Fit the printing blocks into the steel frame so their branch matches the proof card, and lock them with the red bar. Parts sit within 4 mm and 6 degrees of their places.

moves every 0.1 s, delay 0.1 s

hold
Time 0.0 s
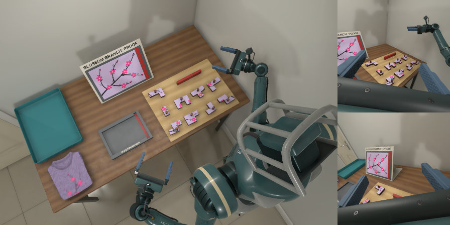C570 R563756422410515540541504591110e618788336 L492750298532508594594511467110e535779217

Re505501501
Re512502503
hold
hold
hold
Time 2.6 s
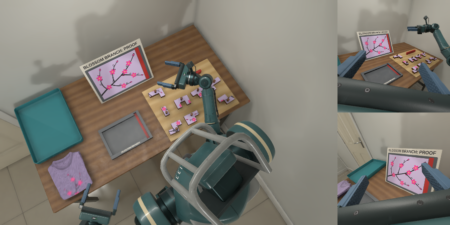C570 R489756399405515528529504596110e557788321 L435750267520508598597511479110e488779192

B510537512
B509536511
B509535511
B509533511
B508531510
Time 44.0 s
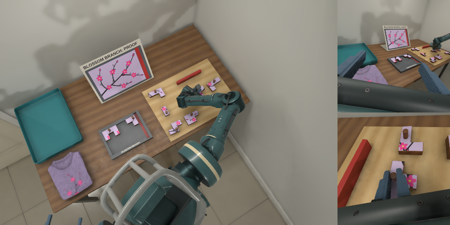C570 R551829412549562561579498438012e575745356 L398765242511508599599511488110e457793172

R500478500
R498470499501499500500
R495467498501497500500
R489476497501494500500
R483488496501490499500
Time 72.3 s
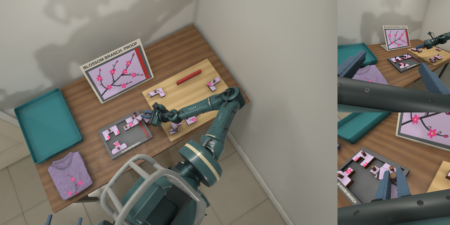C570 R465811365418554519523500597012e572738359 L398765242511508599599511488110e458793172

R476501486500481499500
R476501485500481499500
R477501484500481498500
R477501484500481498500
R477501484500481499500
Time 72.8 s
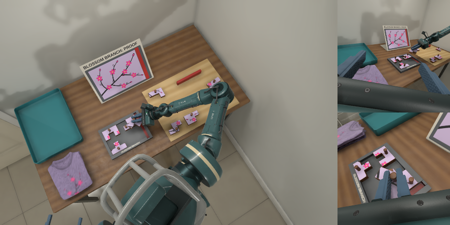C570 R452811357418556489486500599012e559737365 L398765242511508599599511488110e458793172

R477502483500481499500
R478502483501481499500
R478501483501481498500
R478501483501481498500
R477501483501482499500
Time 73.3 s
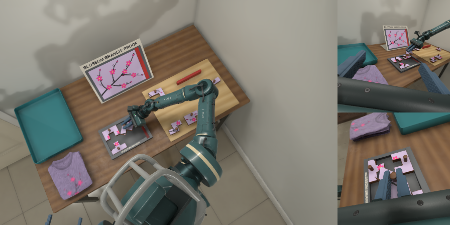C570 R440812348429558461452500588012e542738368 L398765242511508599599511488110e458793172

R478502482501482499500
R479502482501481498500
R479501482501481498500
R479502482501482499500
R479502482501482499500
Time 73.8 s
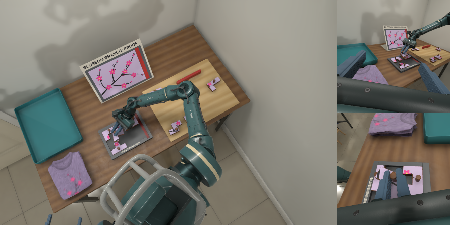C570 R428813338448560440424500566012e521741367 L398765242511508599599511488110e458793172

R481502483501483499500e459503488
R483504485502485499500e462503487
R487511489502489499500
R492520493501493499500
R496522497500497500500
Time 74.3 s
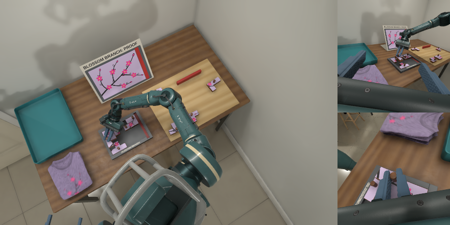C570 R420818332466563430411501545012e503746360 L398765242511508599599511488110e458793172

R499519500
R500511501
hold
R500500500
hold
hold
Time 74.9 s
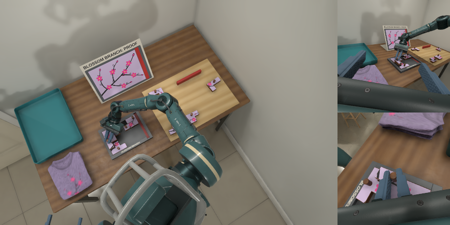C570 R420823331466563430410501544012e502750358 L398765242511508599599511488110e458793172

hold
R500501500499500500500
R500502500
R500505500
R500507500
R500508500
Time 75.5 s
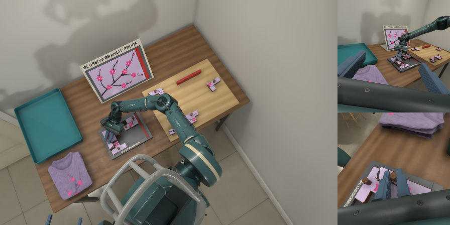C570 R420825331466562429410501544012e501752357 L398765242511508599599511488110e458793172

R500508500
R500507500
R499507499
R499506500
R500504500
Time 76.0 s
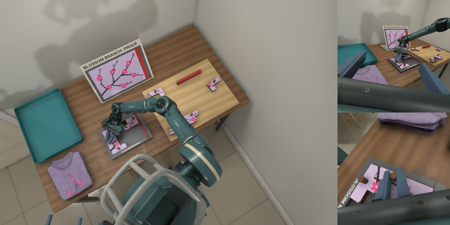C570 R420829331466562429410501544012e500755355 L398765242511508599599511488110e458793172

hold
R500501500
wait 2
R500500500500500500510
R500500500500500500509
hold
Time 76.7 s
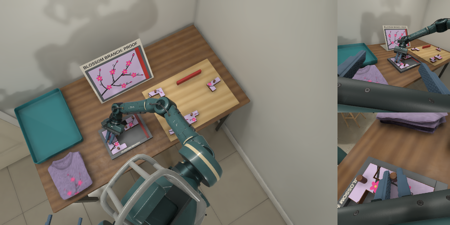C570 R420829331466562429410501544022e500755355 L398765242511508599599511488110e458793172

hold
R500499500
R500490500
R501480501
R505472501
R511470502499502501500
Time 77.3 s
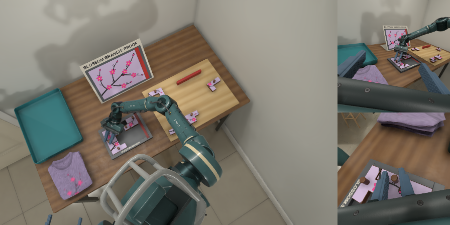C570 R420824331466562429410501544021e503750359 L398765242511508599599511488110e458793172

R524477505498505502500e534480520
R537487508497507502500
R546493510497509502500
R550494511497511502500
R552496511497511502500
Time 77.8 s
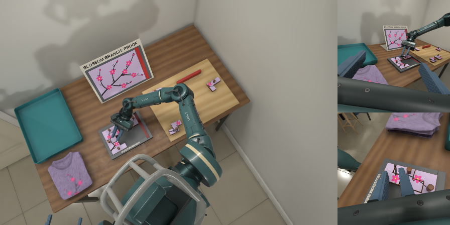C570 R438815335455558433417500556021e530742368 L398765242511508599599511488110e457793172

R553497511497511502500e562494500
R552497511498511502500e560492495
R551497511499510501500
R552499511499510500500
R553500511500511500500
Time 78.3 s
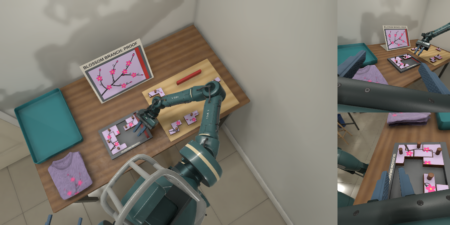C570 R466813341439554442431499572021e563739363 L398765242511508599599511488110e457793172

R553501511500511499500
R552502511501510498500
R551503511501510497500
R552503511502511497505
R552503511502511497500
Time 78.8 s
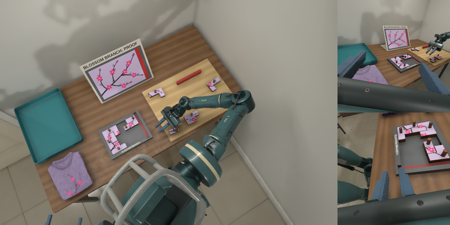C570 R495813346430557457447500585022e589733347 L398765242511508599599511488110e457793172

R550505511501510496506
R541509508500509496500
R530513506501507497500
R516515503501505498500
R505515501
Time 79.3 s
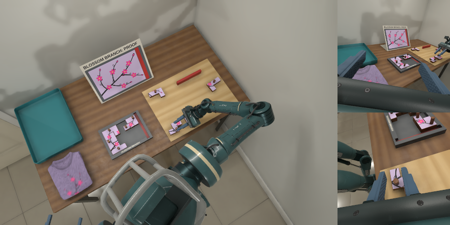C570 R517818350427562471462500593032e599729337 L398765242511508599599511488110e457793172

R500510500500500499500
hold
hold
R499500500
R498502499
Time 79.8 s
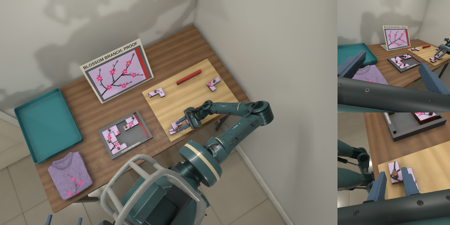C570 R517821350428563471463501593032e598730338 L398765242511508599599511488110e457793172

R495508498
R491514496
R491517496499501500500
R494515498
R498509499500500500500
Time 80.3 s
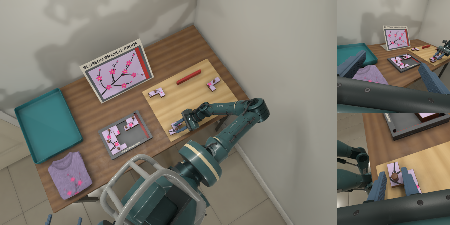C570 R514827349428563471464501593032e593733344 L398765242511508599599511488110e457793172

hold
hold
R499500500500500500468
hold
hold
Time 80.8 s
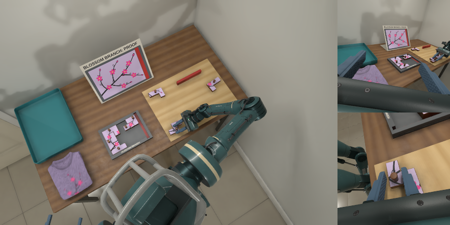C570 R513829349428563471464501593025e592733345 L398765242511508599599511488110e457793172

hold
hold
hold
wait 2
R500489500
R500479500
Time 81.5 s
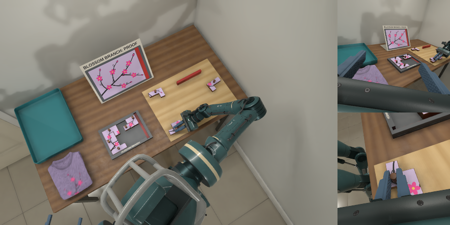C570 R513828349428563471464501593012e593732344 L398765242511508599599511488110e457793172

R500471500500501500500
R498469500500502500500
R494477499500506500500
R489488498500510501500
R484495497501513501500
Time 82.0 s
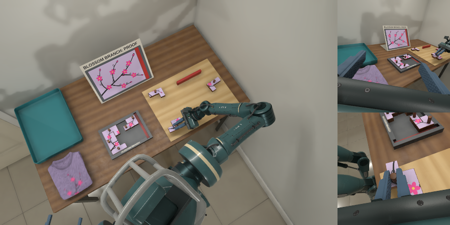C570 R511815348426563476470501595012e600728336 L398765242511508599599511488110e457793172

R480498497501516501500
R479499497500519501500
R478498497500519500500
R478499496500518500500
R477499496500519500500
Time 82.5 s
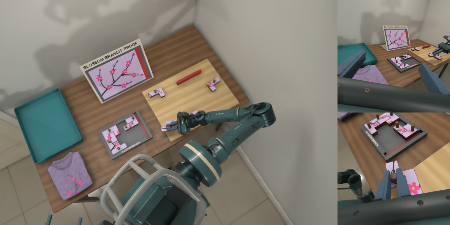C570 R500814347422563501501500600012e598730338 L398765242511508599599511488110e457793172

R475498497500519500500
R475498496500519500500
R474498496500519501500e460510536
R473499496500519501500e457520533
R471499495500519501500e454530528
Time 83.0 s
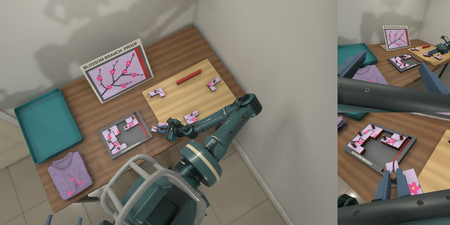C570 R486813345427563528536500593012e581737354 L398765242511508599599511488110e458793172

R471499495500519500500
R469499495500519500500
R467500495500519500500
R464501494500519500500
R461500493500519500500
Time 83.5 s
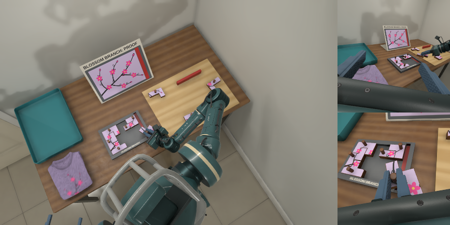C570 R469813342441563551566500575012e548755363 L398765242511508599599511488110e457793172

R457500492499519500500
R453500490499518500500
R452501490500516499500
R455503490500513499500
R467511493500508500500
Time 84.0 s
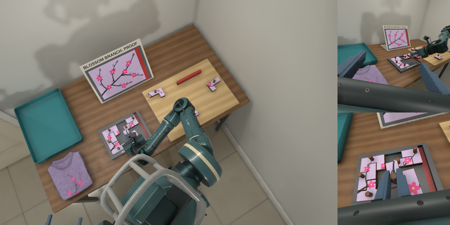C570 R444814338462563568587499550012e513769354 L398765242511508599599511488110e457793172

R480519496500504500500
R491522498
R497519499500500500500
R500511500
hold
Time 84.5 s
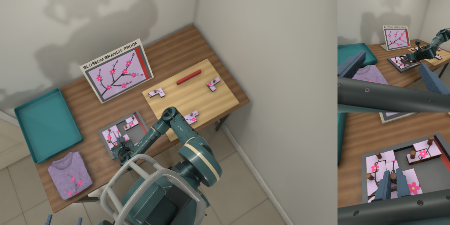C570 R437823336467563570590499544012e508773349 L398765242511508599599511488110e457793172

hold
hold
R500501500
R499502499
R499505499
R500508499
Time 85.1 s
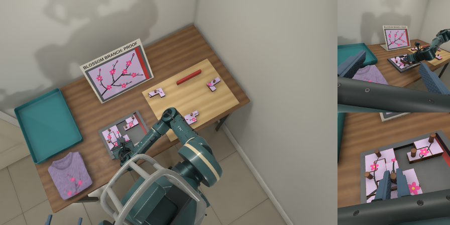C570 R436825336466563570590499544012e508774348 L398765242511508599599511488110e457793172

R500508500
R500507500
R499507499
R499506498
R499505499
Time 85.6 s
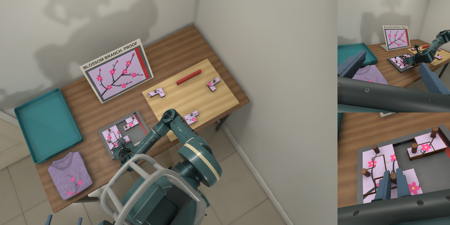C570 R436829336466563570590499544012e508775347 L398765242511508599599511488110e457793172

R500504500
hold
hold
R500501500500500500510
R500501500500500500509
hold
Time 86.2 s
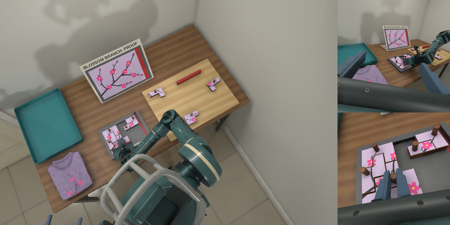C570 R436830336466563570590499544018e508776346 L398765242511508599599511488110e457793172

hold
R500498500
R500489500
R501479501
R504472505e500486511
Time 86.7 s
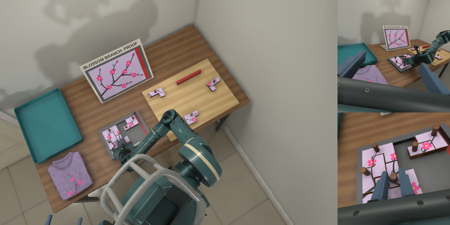C570 R436827336466563570590499544021e508774348 L398765242511508599599511488110e457793172

R508471511501501500500
R516481523
R524492534500502500503
R529497542500502500500
R531498545500502500504
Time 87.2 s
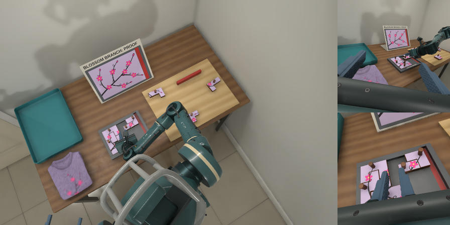C570 R445817347468563571591499542024e520766358 L398765242511508599599511488110e457793172

R533499546
R533499546501502500500
R533499547
R532499546500502500504
R532499546e540478503
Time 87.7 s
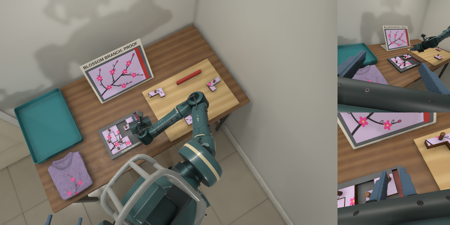C570 R463816372470562572592498539029e545756363 L398765242511508599599511488110e457793172

R533499546501502500500e537479500
R533499546e536481497
R532500546500502501500e532484495
R529504544
R524508539500501500503
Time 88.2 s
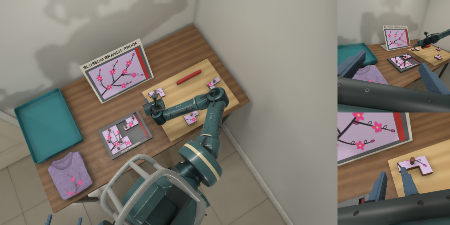C570 R481816397472562573593499536029e563747362 L398765242511508599599511488110e457793172

R514512527
R505514516501501500500
R500510506
hold
R500499500
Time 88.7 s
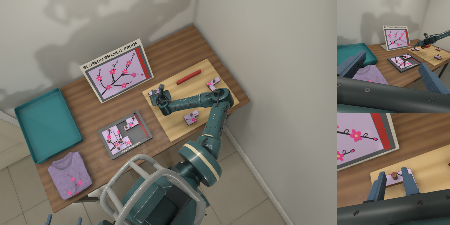C570 R486822407473562574594499535032e564748361 L398765242511508599599511488110e457793172

hold
hold
R500500500
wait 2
R498509504499500500500
R495517508499499499500
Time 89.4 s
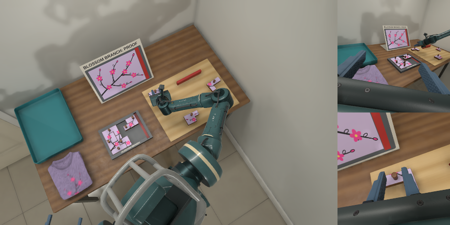C570 R486823408473562574594499535032e563748361 L398765242511508599599511488110e457793172

R495519508
R497516505
R499509502
R500503501
hold
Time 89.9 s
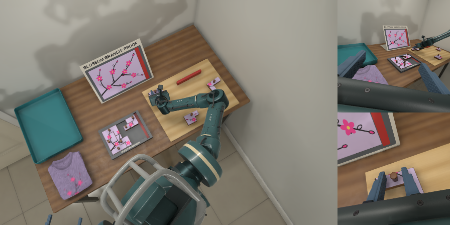C570 R484829411473562574593498536032e559751362 L398765242511508599599511488110e457793172

R500500500500500500468
hold
hold
hold
hold
hold
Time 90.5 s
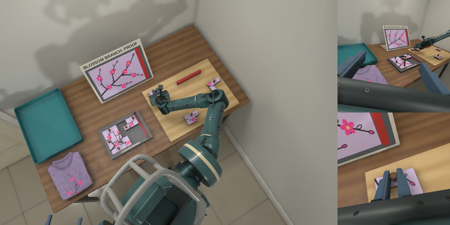C570 R484829411473562573593498536013e559751362 L398765242511508599599511488110e457793172

hold
hold
R500490500
R500479500
R499470499
R498468497500498500500
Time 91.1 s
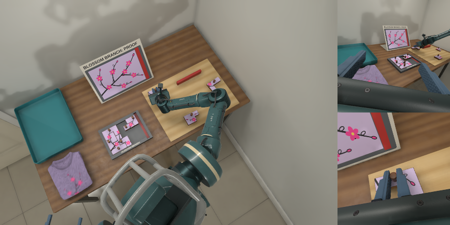C570 R484822411473562573593499536013e562748362 L398765242511508599599511488110e457793172

R494476492501494501500
R490486488502490501500
R485493482502486502500
R483495479502484502500
R482497477503482502500e504496499
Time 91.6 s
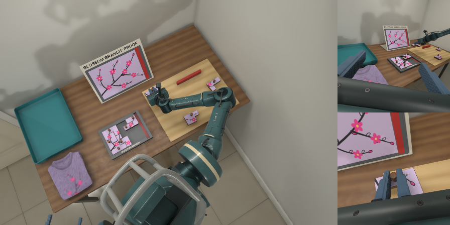C570 R478814403457560568584500554013e567745361 L398765242511508599599511488110e457793172

R481497476503481502500
R481496476502482502500
R481497476501482502500
R481497476501481502500
R480498476501481501500
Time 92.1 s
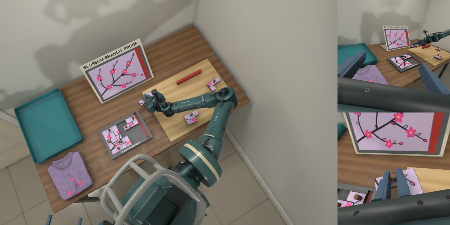C570 R467812390434555551561500579013e568743360 L398765242511508599599511488110e457793172

R480498476501482501500
R480499476501482501500
R481499476500481500500
R481499476500481500500
R481500476500482499500
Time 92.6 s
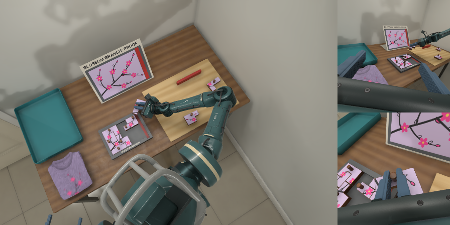C570 R457811377420554525530500595013e565743362 L398765242511508599599511488110e457793172

R481501475500482499500
R481501475500482498500
R481502476500482498500
R481502476500481498500
R482503476500481497500
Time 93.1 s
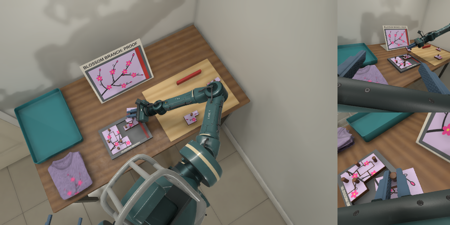C570 R446812364418556496495500600013e553738366 L398765242511508599599511488110e457793172

R481503476501482496500
R481503476501483497500
R483503478501484497500
R486505481501486497500
R490513486500490498500
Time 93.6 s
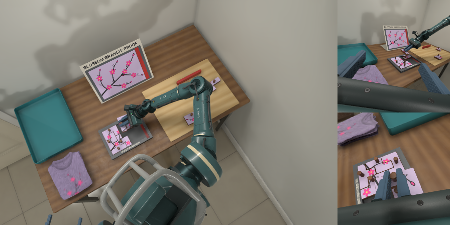C570 R437814352426561473465499594013e535732369 L398765242511508599599511488110e457793172

R494520491500494499500
R497521496500497500500
R499518499
R500510500
R500503501
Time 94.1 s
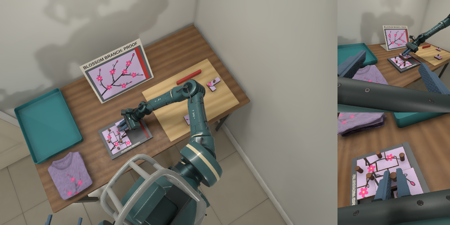C570 R435823350428562468459500591013e531740368 L398765242511508599599511488110e457793172

hold
hold
R501501500
R501503500
R500506500
R500508500
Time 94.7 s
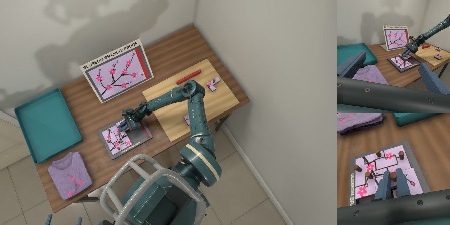C570 R435825350428562468459500591013e531741368 L398765242511508599599511488110e457793172

R500508500
R500507500
R499507499
R499506500
R500505500
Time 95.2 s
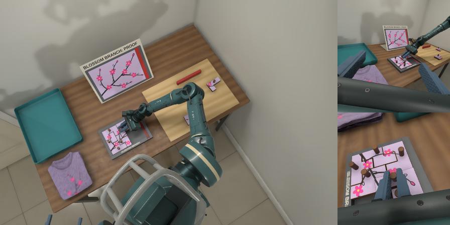C570 R435829350428562468459500591013e530745367 L398765242511508599599511488110e457793172

R500504500
hold
hold
R500501500500500500510
R500501500500500500508
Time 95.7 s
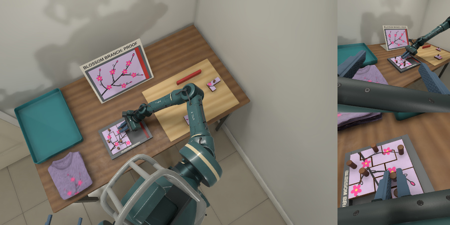C570 R435830350428562468459500591016e530746367 L398765242511508599599511488110e457793172

R500500500
hold
R500498500
R500490500
R501480500
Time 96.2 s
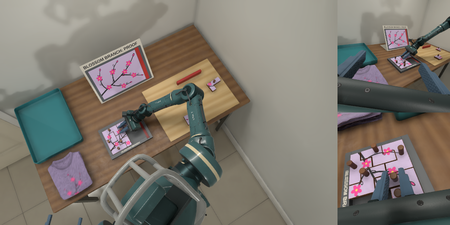C570 R435828350428562468459500591021e530744367 L398765242511508599599511488110e457793172

R504473503500502500500
R508472507500504500500
R517480517500508500500
R526490527500512500500
R534496533500516500500
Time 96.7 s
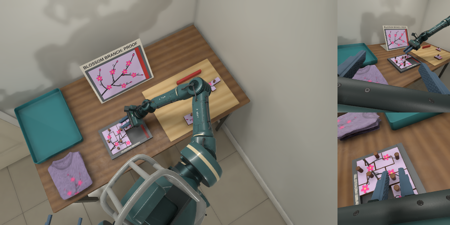C570 R442817357425562477471500596021e541734369 L398765242511508599599511488110e457793172

R538497537500518500500
R540498538500518500500
R540499537500517500500
R540499536500517500500
R541499536500517500500
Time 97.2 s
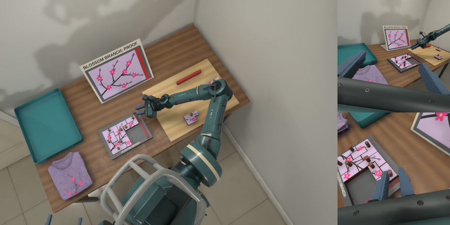C570 R464816376422562503504500600021e564734364 L398765242511508599599511488110e457793172

R542499535500516500500
R543500534500515500500
R544500532500515500500
R545499531500515500500
R546499529500514500500
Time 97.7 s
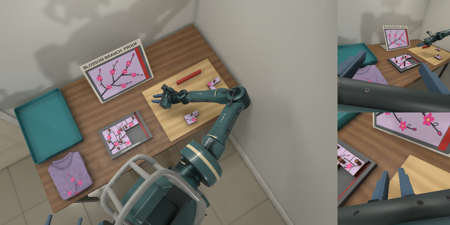C570 R488815394426562525532500595021e581734354 L398765242511508599599511488110e457793172

R547499528500514500500
R548500526500513500500
R549500524500512500500
R550500522500512500500
R550500520500512500500
